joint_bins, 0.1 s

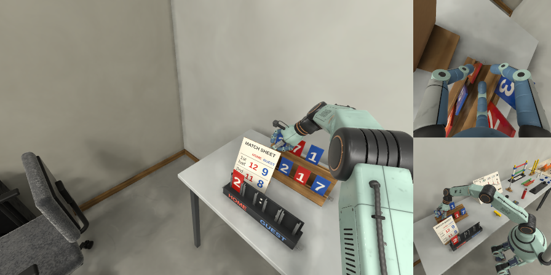R joints 32 42 59 40 59 10, 639 -269 146, 46 26 -85, 51 -86 1, 35, tips 0 -26 147, 22 13 146, -22 13 147. Torso joints 160. Base. Camera 67 190 667, 79 -18 -58, -23 -97 0

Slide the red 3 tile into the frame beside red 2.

128 129 130 129 126 126 52 128 133 127 125 126 128 131 125 128 128 128 128 128
